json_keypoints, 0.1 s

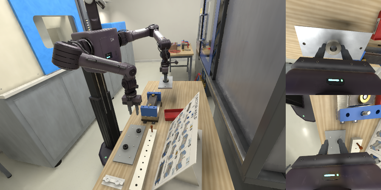R 389 -187 119, 0 0 -100, 97 24 0, 34. L 444 254 164, 1 0 -100, 28 -96 0, 50. Base. Camera 806 -739 624, -45 75 -49, 88 47 -10
{"right": {"points": [388.9, -186.0, 239.5, 362.9, -193.0, 119.5, 414.8, -180.0, 119.4]}, "left": {"points": [442.9, 253.7, 284.0, 453.5, 220.4, 164.0, 433.7, 287.3, 164.0]}, "base": [0.0, 0.0, 0.000]}

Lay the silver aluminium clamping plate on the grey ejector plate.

{"right": {"points": [388.6, -186.3, 239.5, 362.7, -193.2, 119.5, 414.6, -180.2, 119.5]}, "left": {"points": [433.4, 216.7, 304.1, 441.8, 188.0, 184.2, 426.0, 245.6, 184.1]}, "base": [0.0, -0.1, 0.000]}
